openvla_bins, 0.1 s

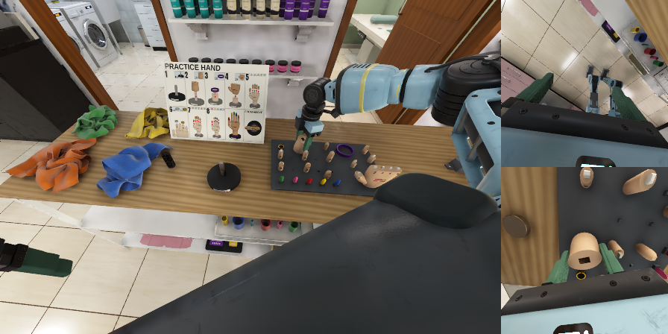R 210 -101 679, 0 63 78, 26 75 -61, 53. L -329 165 226, 0 63 78, 91 -32 26, 110. Base. Head -24 51. Camera 1312, 0 -63 -78

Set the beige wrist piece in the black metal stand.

128 121 119 128 128 128 101 128 128 128 128 128 128 255 128 128 128 128 128
